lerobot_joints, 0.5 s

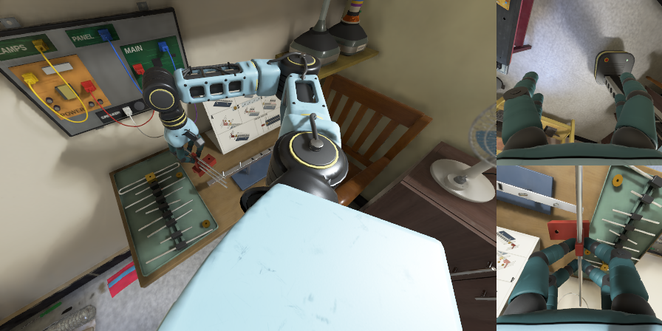R joints 93 80 -90 124 88 -94 -32, 392 -328 1008, 2 -8 -100, 25 96 -7, 3, tips 19 -8 129, 19 11 131, -19 4 130, -19 -5 130. L joints -66 77 94 122 100 -115 111, 304 440 1112, 0 0 -100, 0 -100 0, 112, tips 19 66 131, 19 -66 131, -19 -66 131, -19 66 131. Torso joints 723. Base. Head -66 52. Camera 83 -69 1416, 25 -56 -79, -91 -41 0
{"right_j1.pos": 93.2, "right_j2.pos": 79.7, "right_j3.pos": -90.1, "right_j4.pos": 123.5, "right_j5.pos": 87.8, "right_j6.pos": -94.4, "right_j7.pos": -31.7, "right_grip.pos": 3, "right_thumb_x.pos": 18.6, "right_thumb_y.pos": -8.2, "right_thumb_z.pos": 129.2, "right_index_x.pos": 18.6, "right_index_y.pos": 11.0, "right_index_z.pos": 131.3, "right_middle_x.pos": -18.6, "right_middle_y.pos": 4.4, "right_middle_z.pos": 129.6, "right_ring_x.pos": -18.6, "right_ring_y.pos": -4.8, "right_ring_z.pos": 129.7, "left_j1.pos": -66.4, "left_j2.pos": 76.8, "left_j3.pos": 93.5, "left_j4.pos": 121.7, "left_j5.pos": 100.0, "left_j6.pos": -115.2, "left_j7.pos": 110.5, "left_grip.pos": 100, "left_thumb_x.pos": 18.6, "left_thumb_y.pos": 66.0, "left_thumb_z.pos": 131.1, "left_index_x.pos": 18.6, "left_index_y.pos": -66.1, "left_index_z.pos": 131.0, "left_middle_x.pos": -18.6, "left_middle_y.pos": -66.1, "left_middle_z.pos": 131.0, "left_ring_x.pos": -18.6, "left_ring_y.pos": 66.1, "left_ring_z.pos": 131.1, "t1.pos": 722.8, "forward.pos": 0.0, "left.pos": 0.0, "turn_left.pos": 0.0, "pan.pos": -66.1, "tilt.pos": 52.0}

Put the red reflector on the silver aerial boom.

{"right_j1.pos": 91.3, "right_j2.pos": 85.5, "right_j3.pos": -90.3, "right_j4.pos": 126.9, "right_j5.pos": 89.0, "right_j6.pos": -95.2, "right_j7.pos": -19.0, "right_grip.pos": 0, "right_thumb_x.pos": 18.6, "right_thumb_y.pos": 18.5, "right_thumb_z.pos": 112.4, "right_index_x.pos": 18.6, "right_index_y.pos": -31.9, "right_index_z.pos": 94.3, "right_middle_x.pos": -18.6, "right_middle_y.pos": -32.5, "right_middle_z.pos": 97.0, "right_ring_x.pos": -18.6, "right_ring_y.pos": 32.2, "right_ring_z.pos": 97.7, "left_j1.pos": -66.4, "left_j2.pos": 76.9, "left_j3.pos": 93.5, "left_j4.pos": 121.6, "left_j5.pos": 100.0, "left_j6.pos": -115.2, "left_j7.pos": 110.5, "left_grip.pos": 100, "left_thumb_x.pos": 18.6, "left_thumb_y.pos": 66.0, "left_thumb_z.pos": 131.1, "left_index_x.pos": 18.6, "left_index_y.pos": -66.1, "left_index_z.pos": 131.0, "left_middle_x.pos": -18.6, "left_middle_y.pos": -66.1, "left_middle_z.pos": 131.0, "left_ring_x.pos": -18.6, "left_ring_y.pos": 66.1, "left_ring_z.pos": 131.1, "t1.pos": 722.8, "forward.pos": -0.1, "left.pos": 0.0, "turn_left.pos": 0.0, "pan.pos": -66.0, "tilt.pos": 52.0}
